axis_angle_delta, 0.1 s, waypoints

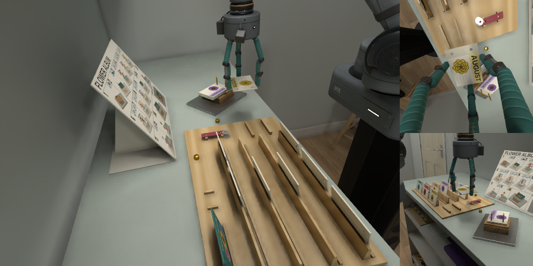R 378 -187 137, 0 1 -100, 92 39 0, 87. Camera 606 514 461, -9 -81 -58, -98 17 -9

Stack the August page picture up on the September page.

position: 1.0 -2.2 0.0; rotation: -0.02 -0.02 1.00 21.1; gripper: 7.6
